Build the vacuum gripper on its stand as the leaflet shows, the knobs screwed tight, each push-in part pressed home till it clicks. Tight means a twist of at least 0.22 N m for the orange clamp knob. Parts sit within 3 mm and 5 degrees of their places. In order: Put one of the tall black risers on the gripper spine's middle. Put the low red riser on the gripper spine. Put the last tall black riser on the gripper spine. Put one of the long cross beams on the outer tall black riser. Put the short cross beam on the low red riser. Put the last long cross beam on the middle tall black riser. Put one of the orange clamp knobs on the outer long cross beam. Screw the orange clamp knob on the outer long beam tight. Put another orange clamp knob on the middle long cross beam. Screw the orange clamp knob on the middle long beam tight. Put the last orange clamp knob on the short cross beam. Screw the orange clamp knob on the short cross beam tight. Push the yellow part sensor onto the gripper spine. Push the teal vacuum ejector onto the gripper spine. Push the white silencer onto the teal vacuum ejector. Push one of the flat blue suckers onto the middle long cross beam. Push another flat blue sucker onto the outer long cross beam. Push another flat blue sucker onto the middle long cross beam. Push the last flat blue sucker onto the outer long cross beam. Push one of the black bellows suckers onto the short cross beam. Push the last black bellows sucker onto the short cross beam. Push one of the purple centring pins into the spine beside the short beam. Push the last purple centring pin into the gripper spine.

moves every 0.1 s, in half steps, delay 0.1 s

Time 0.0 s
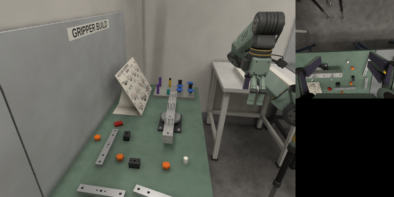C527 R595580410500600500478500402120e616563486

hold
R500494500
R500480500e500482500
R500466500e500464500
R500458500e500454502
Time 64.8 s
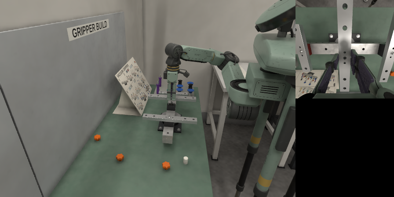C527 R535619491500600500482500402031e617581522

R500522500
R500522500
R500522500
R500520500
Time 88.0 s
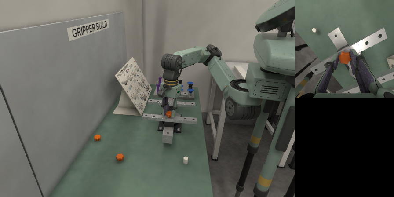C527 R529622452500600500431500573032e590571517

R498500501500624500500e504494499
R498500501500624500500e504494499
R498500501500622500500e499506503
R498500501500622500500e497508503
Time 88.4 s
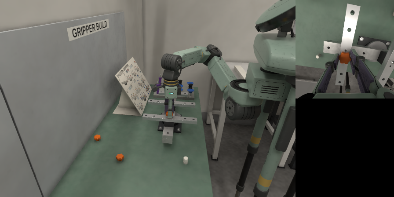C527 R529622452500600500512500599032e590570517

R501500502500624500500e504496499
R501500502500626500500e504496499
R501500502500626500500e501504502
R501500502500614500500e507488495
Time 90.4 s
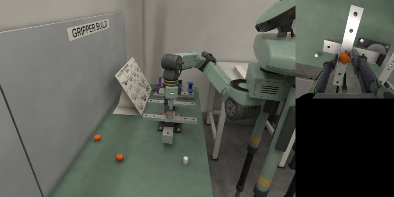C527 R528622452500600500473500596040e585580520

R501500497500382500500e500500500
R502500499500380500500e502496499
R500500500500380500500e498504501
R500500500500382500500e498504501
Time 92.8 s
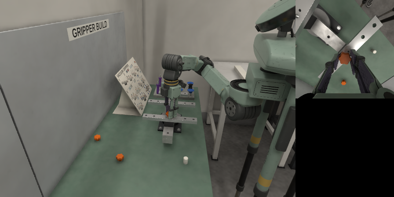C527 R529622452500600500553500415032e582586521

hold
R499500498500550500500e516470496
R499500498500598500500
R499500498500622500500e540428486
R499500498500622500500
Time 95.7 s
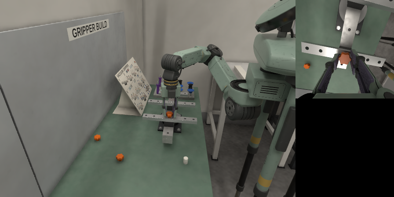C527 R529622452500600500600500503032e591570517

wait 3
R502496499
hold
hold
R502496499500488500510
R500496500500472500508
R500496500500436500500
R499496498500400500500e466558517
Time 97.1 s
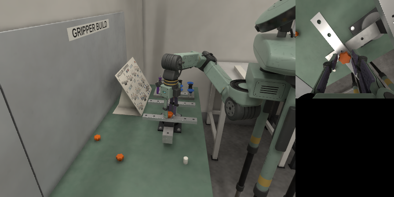C527 R529622452500600500564500577040e585580520

R499502498500380500500e501494497
R500500500500382500500e498502501
R500500500500380500500e498502501
R500500500500382500500e502496499
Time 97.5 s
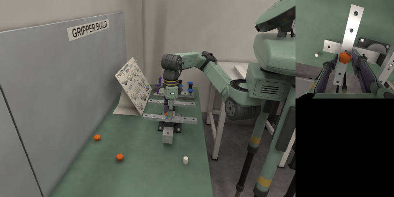C527 R529622452500600500483500599040e585580520

R502500499500378500500e500502500
R501500497500380500500e498504501
R499500498500380500500e500498500
R500500500500380500500e500498500
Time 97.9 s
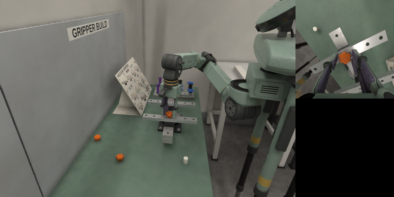C527 R529622451500600500410500543040e584580520

R503500501500380500500e501504502
R503500501500380500500e503502501
R500500500500380500500e502498499
R500498500500378500500e498502501
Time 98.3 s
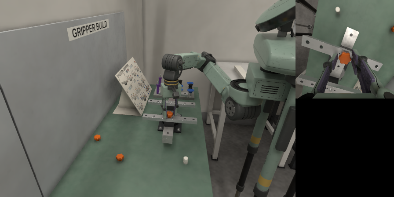C527 R529622451500600500408500460040e585580520

R500500500500382500500e500500500
R501500502500380500500e508490499
R501500502500380500500e506494500
R501500502500376500500e498504501
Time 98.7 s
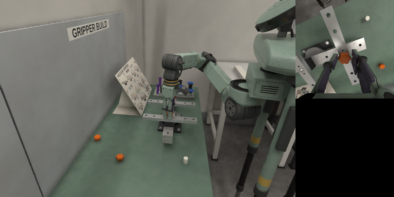C527 R529622452500600500469500405040e585580520

R500500500500376500500e491516503
R500500500500388500485e492514503
R500502500500430500500
R500502500500472500500
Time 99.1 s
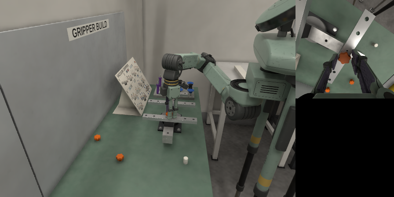C527 R529622452500600500548500412038e584583520

hold
R499502498500500500500
hold
hold
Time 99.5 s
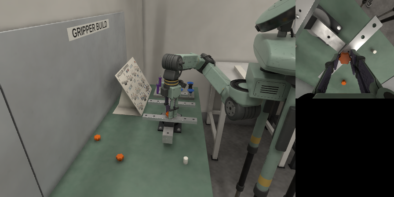C527 R529622452500600500553500415032e584583521

R499502498500500500490
hold
hold
R499502498500502500500
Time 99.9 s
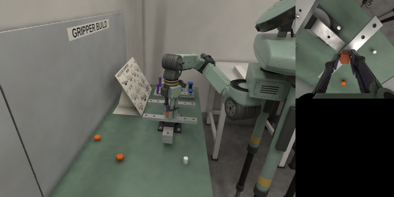C527 R529622452500600500553500415032e584583521

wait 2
R501502497500550500500e517468494
R501502497500598500500
R501502497500620500500
R499502498500622500500e523456487
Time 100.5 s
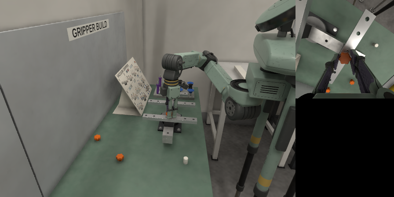C527 R529622452500600500513500401032e588574519

R499502498500626500500e512474491
R499502498500624500500e501494497
R499500498500622500500e499498498
R499500498500624500500e496502499
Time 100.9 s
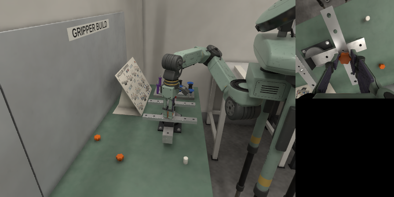C527 R529622451500600500431500427032e590571518

R499500498500622500500e494506502
R498500501500622500500e498500501
R498500501500622500500e503494497
R498500501500620500500e502498499
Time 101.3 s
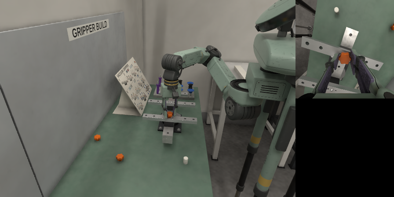C527 R529622451500600500400500495032e589572518

R500500500500622500500e496506501
R500500500500624500500e498500501
R501500502500622500500e504494499
R501500502500622500500e502498499
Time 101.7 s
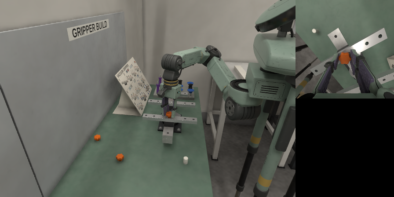C527 R529622451500600500440500580032e590571518

R501500502500624500500e499508503
R501500502500624500500e500502500
R503500501500622500500e502500499
R503500501500624500500e503500501
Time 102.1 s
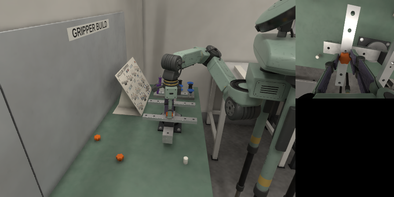C527 R528622452500600500523500597032e590571518

R503500501499622498500e499504503
R503500501499624498500e502498499
R502500499500624500500e506494498
R502500499500618500500e500502500
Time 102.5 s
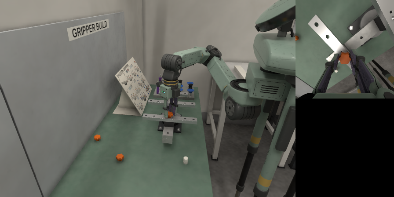C527 R529622452500600500589500546032e590571518

R503500501500578500500e497508503
hold
hold
hold
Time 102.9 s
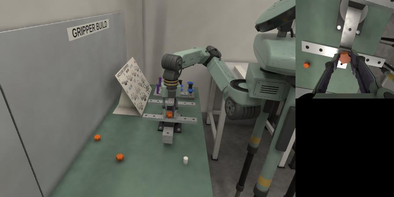C527 R529622452500600500600500505032e590572518

R501500502500504500515
hold
hold
hold
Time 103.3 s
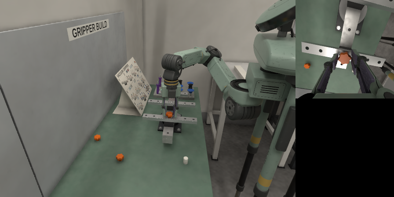C527 R529622452500600500600500503045e590572518

R499500498
hold
R500492500
R500476500
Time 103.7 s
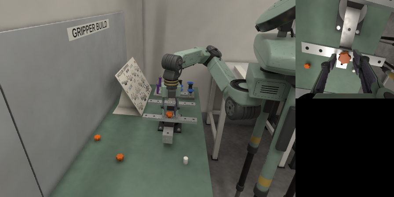C527 R529622452500600500600500503047e590572518

R497458497500496500500
R489446493500488500500
R468454482500470500505
R443480465499446498500e414510480
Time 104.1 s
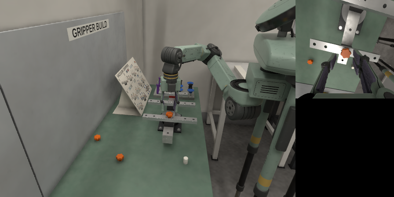C527 R527613451499600500600501509047e589569517

R421510452502426499500e386528473
R405534443500414500500
R402548442500410500500
R402554440501406502500
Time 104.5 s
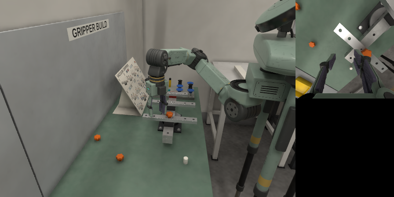C527 R508617440501600500576499565052e562576509

R402556440499408503500
R401558438499408503500e411540443
R402560442499410503500e424522438
R405564443499410503500
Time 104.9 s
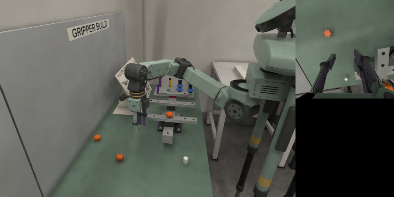C527 R488629427502600500521500598052e543583497

R416564450499420504500
R426568454499430504500
R444566467499448503500
R465560481499468503500
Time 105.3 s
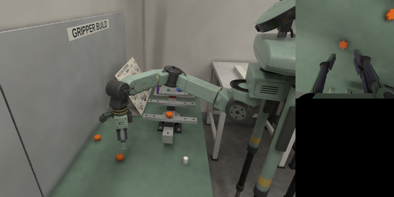C527 R473642418501600500473500596052e532591486

R484550491499484503500
R494534496
R498520501501498502500
R500508500
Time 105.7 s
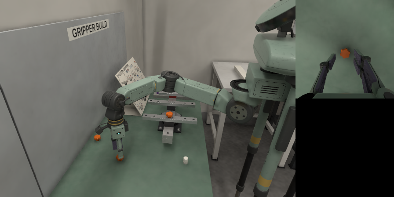C527 R471649417501600500466500594052e530595485

hold
hold
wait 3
R500502500
hold
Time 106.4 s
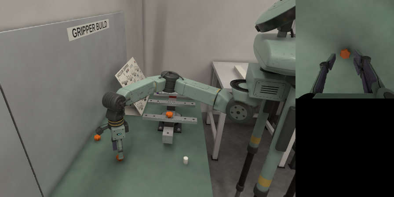C527 R471650417500600500465500594052e530595485

hold
hold
R501510502
R501520502
R501528502
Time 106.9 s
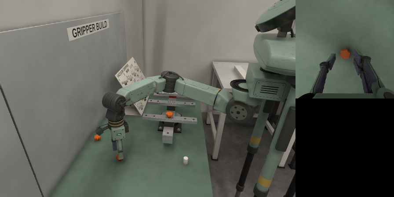C527 R471651417500600500465500594052e530596485

R501530502
R501524502
R500516500
R500508500
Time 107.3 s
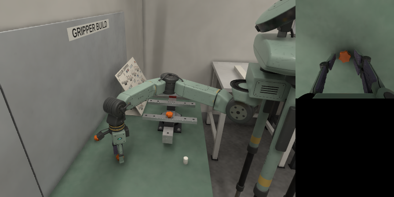C527 R471657418500600500465500594052e530599486

hold
hold
R500500500500500500468
hold
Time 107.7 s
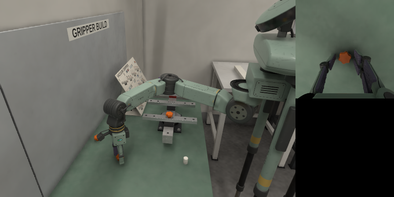C527 R471657417500600500465500594052e530599486

hold
hold
hold
hold
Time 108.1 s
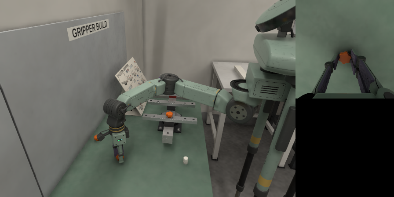C527 R471657417500600500465500594033e530599486

hold
hold
hold
hold
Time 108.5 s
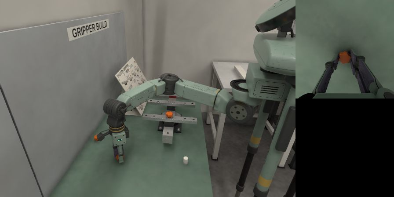C527 R471657417500600500465500594032e530599486

R500484500
R501464502
R505432507500494500500
R512410515500486500500
R529398532500466500500
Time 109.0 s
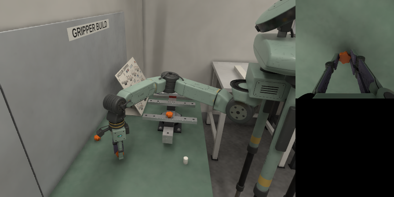C527 R472648418500600500463500593032e532593486

R547400553500446500500
R562414571500430500500e562450560
R569430579501420497500e570460564
R574442586501414497500e583460566
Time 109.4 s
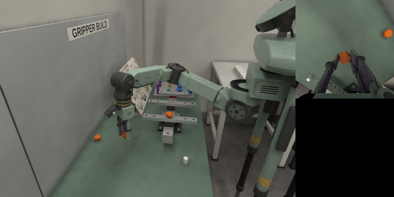C527 R482629430499600500430499571032e544584498

R578450591501408497500e590472567
R580456592501406497500e600472564
R583460593501404497500e600486560
R581464594501404497500e604490554
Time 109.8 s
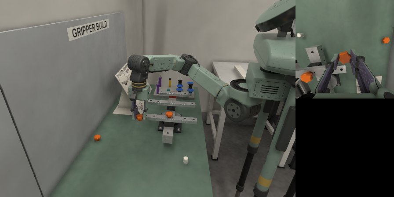C527 R498618448499600500401499515032e564578511

R582464598501402497500e614484546
R583464595501404497500e619480536
R582468592501404497500e619488529
R583474595501402497500e621494522
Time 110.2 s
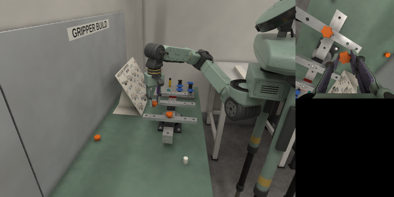C527 R512612465499600500410499456032e582576518

R584482597501402497500e624496515
R577498589499410498500e617500507
R566514576499422498500e601508502
R545536554501444497500e574508499
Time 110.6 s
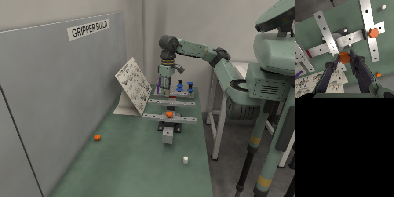C527 R529608484499600500457499410032e606576521

R525546529502468499500e543516501
R509542512e518518504
R503528503
R501514502500500500500
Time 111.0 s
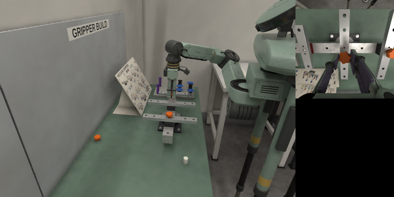C527 R536616491500600500483500401032e617579521

hold
hold
hold
R499508498
R499514498
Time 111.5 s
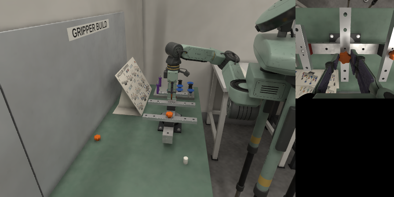C527 R536617491500600500483500401032e617580522

R500518500
R500518500500508500500
R500512500500548500500
R500504500500592500500e517456483
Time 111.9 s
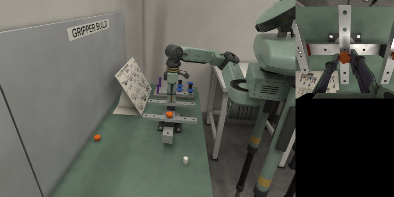C527 R536621491500600500478500402032e618580522

R500504500500616500500
R500504500500620500500e517458481
R500502500500620500500e510474488
R502502499500624500500e505492496
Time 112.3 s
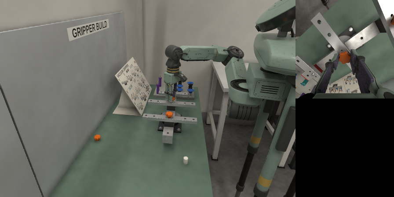C527 R536621491500600500415500448032e621571518

R502502499500624500500e504502501
R502502499500622500500e502500499
R502502499500618500500e501504502
R502502499500620500500e501508504
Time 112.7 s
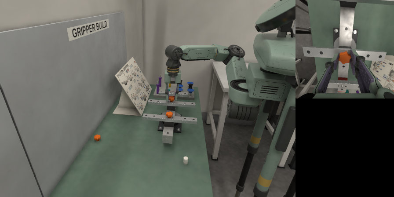C527 R536621491500600500402500521032e621571518

R502502499500624500500e504496499
R502502499500620500500e504496499
R502502499500620500500e502500499
R501502497500622500500e502500499
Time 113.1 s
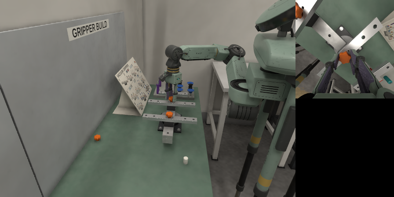C527 R536621491500600500452500588032e622571518

R501502497500622500500e500502500
R501502497500622500500e497508503
R501502497500620500500e498502501
R501502497500622500500e498502501
